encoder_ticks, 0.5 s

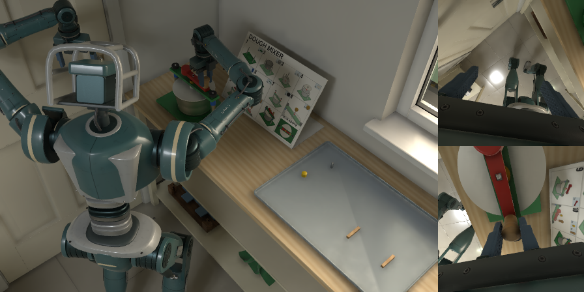R joints 98 33 -88 78 -85 98 -6, 540 -189 1016, 0 -1 -100, 78 -62 0, 28. L joints 151 47 -119 108 132 -97 53, 357 218 1177, 0 0 -100, 0 -100 0, 110. Torso joints 368. Base. Camera -894 -510 2203, 68 13 -73, 18 -98 -1
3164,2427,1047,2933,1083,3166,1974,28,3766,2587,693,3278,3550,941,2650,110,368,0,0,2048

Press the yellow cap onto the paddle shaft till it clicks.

3171,2423,1050,2927,1086,3174,1973,43,3766,2587,693,3279,3550,942,2650,110,369,0,0,2048
